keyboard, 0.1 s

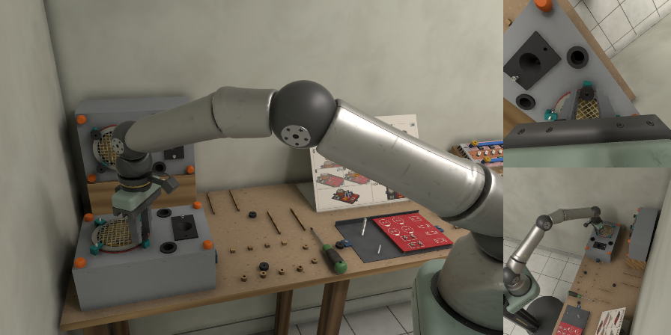R -226 513 680, 0 100 0, -31 0 -95, 30. Base. Camera 670, 2 45 89, 100 -4 0

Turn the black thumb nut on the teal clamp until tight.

> q11
